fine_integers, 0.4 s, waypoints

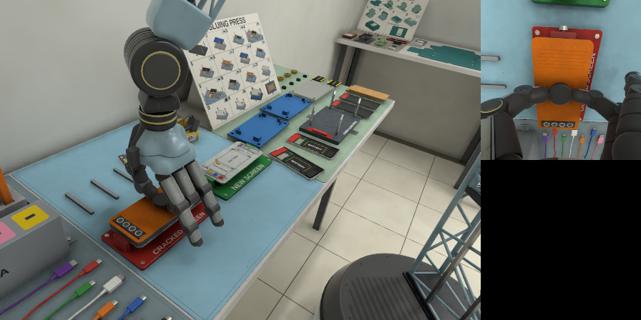R 812 68 847, 0 0 -100, -78 63 0, 33, tips 0 -30 157, 30 110 168, 0 26 159, -30 110 168. Camera 740 554 1285, -12 -82 -56, -99 7 10
81235,6847,84683,13486,-28339,-53,3267,0,-3030,15711,3034,11030,16848,0,2567,15925,-3034,11030,16847

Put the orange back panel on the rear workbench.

81243,6862,85180,13487,-28330,-74,1811,0,-2369,15497,3034,10015,17390,0,1494,15521,-3034,10015,17390
